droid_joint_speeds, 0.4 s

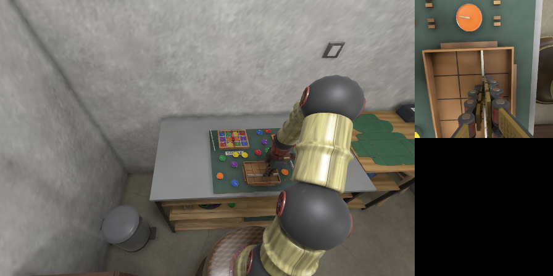R joints 38 19 37 101 0 24 -113, 413 -296 48, -1 1 -100, -96 27 1, 2. Torso joints 236. Base. Camera 49 164 943, 60 -20 -77, -31 -95 0

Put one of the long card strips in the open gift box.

[-0.01, 0.02, 0.02, -0.01, -0.01, -0.03, 0.02, 0.87, 0.000, 0.000, 0.000, 0.000]
